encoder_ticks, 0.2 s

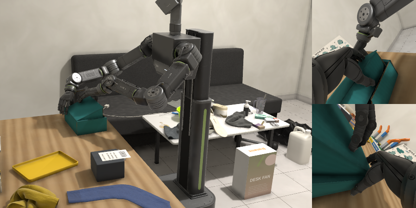R joints 51 26 -52 64 85 -47 -45, 639 -86 835, 14 22 -97, 51 82 26, 81, tips 13 -11 103, 17 83 105, 3 90 105, -11 90 102, -23 88 86. L joints 51 24 -71 102 23 -49 49, 536 -62 885, 20 -29 -94, -80 50 -33, 66, tips 12 0 105, 18 -79 105, 3 -79 105, -10 -79 102, -23 -80 90. Torso joints 712. Base. Camera 1012 1789 1499, -41 -86 -31, -91 42 3
2624,2339,1457,2776,3017,1517,1534,81,13,-11,103,17,83,105,3,90,105,-11,90,102,-23,88,86,2631,2326,1239,3209,2307,1486,2611,66,12,0,105,18,-79,105,3,-79,105,-10,-79,102,-23,-80,90,712,0,0,2048

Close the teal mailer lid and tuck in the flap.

2623,2339,1456,2776,3018,1516,1528,70,13,-10,104,19,76,107,3,90,105,-11,90,102,-23,87,86,2652,2318,1231,3202,2351,1453,2599,51,10,-6,105,18,-77,105,4,-79,105,-10,-80,102,-23,-80,90,712,0,0,2048
